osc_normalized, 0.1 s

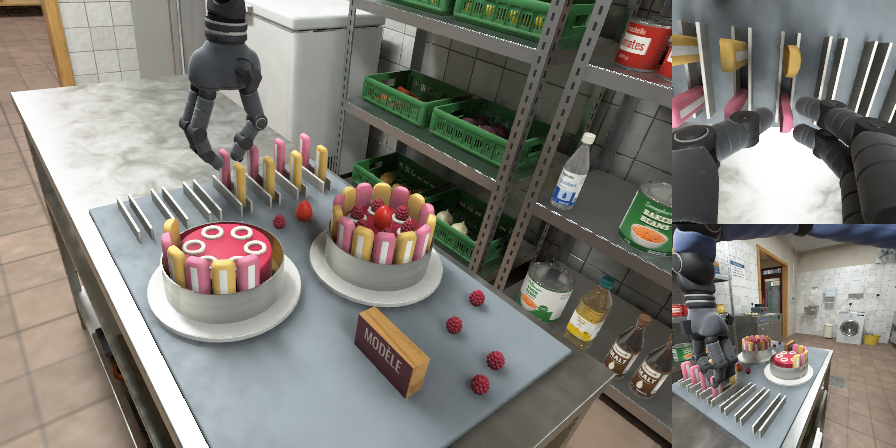R 735 199 86, -5 1 -100, -100 8 5, 20, tips 0 -22 177, 15 21 178, -15 20 178. Base. Camera 370 -438 434, 59 59 -55, 74 -66 9

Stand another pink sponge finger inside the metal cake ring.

[0.000, 0.000, 0.000, 0.000, 0.000, 0.000, 0.81, 0.000, 0.026, 0.000, 0.000, -0.032, 0.000, 0.000, -0.026, 0.000, 0.000, 0.000, 0.000]
